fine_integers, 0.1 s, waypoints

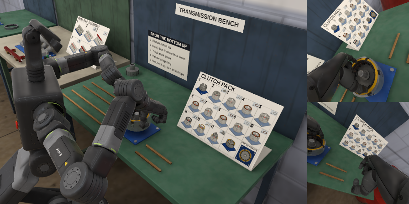R 378 -344 1089, 0 1 -100, 99 17 0, 20, tips 17 22 107, 17 71 108, 6 44 74, -10 41 66, -21 39 60. L 424 -72 966, 1 0 -100, -96 29 -1, 58, tips 15 3 125, 15 -98 125, 7 -43 74, -10 -40 66, -21 -39 59. Base. Camera 25 -1057 1713, 37 75 -55, 90 -43 2
37795,-34366,108929,-20246,-23973,-141,2045,1662,2204,10677,1673,7141,10770,606,4357,7397,-978,4073,6622,-2142,3872,5974,42410,-7153,96612,-18726,25140,-120,5823,1484,280,12455,1485,-9770,12541,659,-4315,7410,-1000,-4003,6598,-2128,-3910,5946,0,0,0

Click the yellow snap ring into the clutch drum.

37819,-34384,108911,-20247,-23975,-143,2051,1658,2207,10678,1690,7071,10750,608,4347,7315,-983,4071,6480,-2101,3921,5936,42465,-7163,96397,-18741,25313,-26,6239,1487,596,12447,1493,-9970,12537,658,-4316,7421,-1006,-4007,6529,-2134,-3940,5963,-5,7,-1
